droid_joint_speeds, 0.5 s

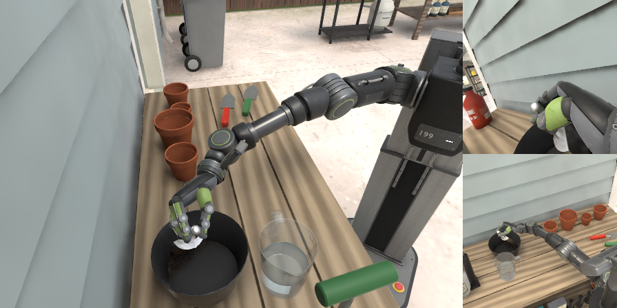R joints 106 22 -23 31 103 -41 -34, 749 -347 1068, 59 66 -46, 79 -58 19, 13, tips 16 35 113, 25 64 113, 7 63 114, -11 61 112, -28 61 99. Torso joints 770. Camera 986 -88 1558, -62 -44 -65, -57 82 -2

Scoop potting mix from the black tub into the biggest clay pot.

[-0.27, 0.20, 0.09, -0.43, 0.03, -0.14, 0.30, 1.00, 0.000, 0.000, 0.000, 0.000, 0.000, 0.000, 0.000, 0.000, 0.000, 0.000, 0.000, 0.000, 0.000, 0.000, 0.000, 0.000]
